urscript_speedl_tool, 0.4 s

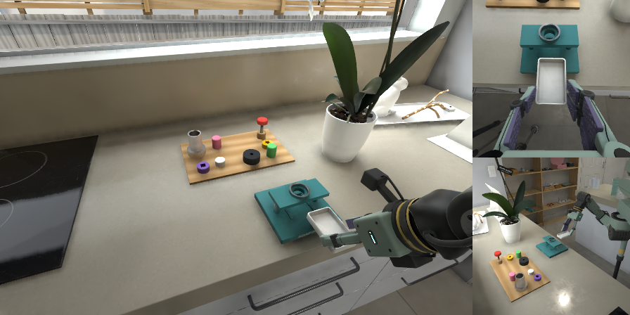R 199 368 247, -17 86 49, 94 0 34, 55. Base. Head 16 37. Camera 454, 0 61 80, 100 0 0

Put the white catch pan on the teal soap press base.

speedl(in_tool([-0.004, -0.001, 0.005, 0.00, 0.00, 0.00]), a=5)
rq_move(158)
set_base([0.000, 0.000, 0.000])
set_head([0.00, 0.00])
